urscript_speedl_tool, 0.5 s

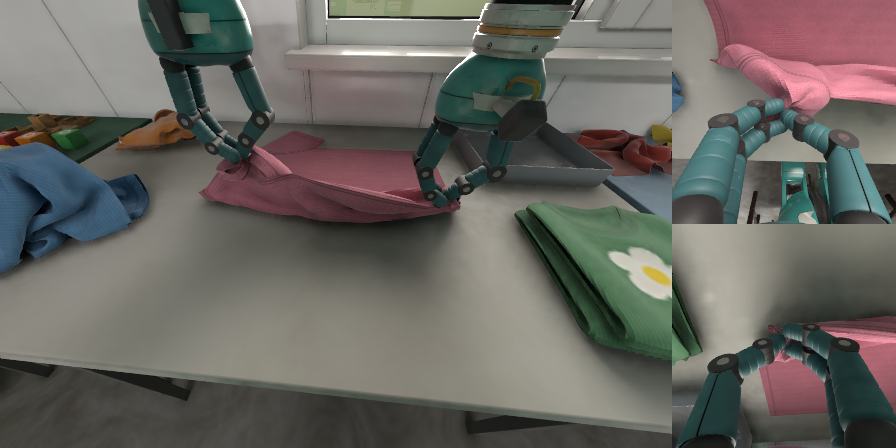R 143 178 235, -1 100 0, -99 -1 10, 0, tips 0 -6 142, 12 7 144, -12 8 144. L -120 129 260, 0 100 1, 99 0 -10, 0, tips 0 5 142, 12 -8 145, -12 -2 143. Base. Head 5 45. Camera 1034, 0 71 71, 100 0 0

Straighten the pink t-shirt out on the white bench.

speedl(in_tool([0.055, 0.002, 0.016, 0.00, 0.00, 0.00]), a=5) # right
rq_move(255) # right
set_thumb([0.000, 0.000, 0.000]) # right
set_index([0.000, 0.000, 0.000]) # right
set_middle([0.000, 0.000, 0.000]) # right
speedl(in_tool([-0.133, 0.003, 0.034, 0.00, 0.00, 0.00]), a=5) # left
rq_move(255) # left
set_thumb([0.000, 0.000, 0.000]) # left
set_index([0.000, 0.000, 0.000]) # left
set_middle([0.000, 0.000, 0.000]) # left
set_base([0.000, 0.000, 0.000])
set_head([0.00, 0.00])
